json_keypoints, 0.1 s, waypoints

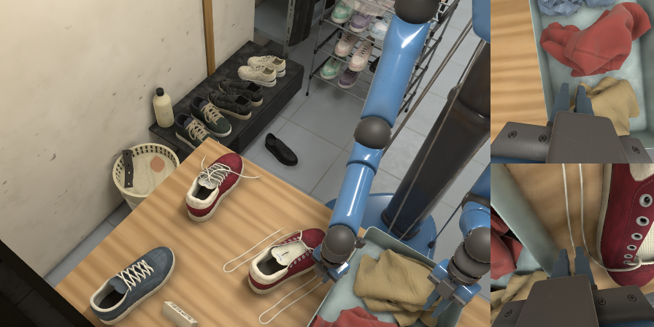R 578 109 868, 1 0 -100, 6 -100 0, 13. L 474 350 1012, 37 13 -92, 2 -99 -13, 13. Base. Camera 1045 342 2039, -35 -47 -81, -82 57 2
{"right": {"points": [577.7, 108.5, 987.5, 577.4, 125.1, 867.6, 579.3, 92.2, 867.5]}, "left": {"points": [429.5, 335.2, 1122.7, 474.3, 333.8, 1010.2, 473.6, 366.8, 1014.4]}, "base": [0.0, 0.0, 0.000]}

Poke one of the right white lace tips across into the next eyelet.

{"right": {"points": [578.6, 109.8, 961.2, 578.3, 126.4, 841.2, 580.1, 93.6, 841.2]}, "left": {"points": [429.7, 335.8, 1122.6, 474.5, 334.1, 1010.1, 473.8, 367.0, 1014.2]}, "base": [0.1, -0.2, 0.001]}
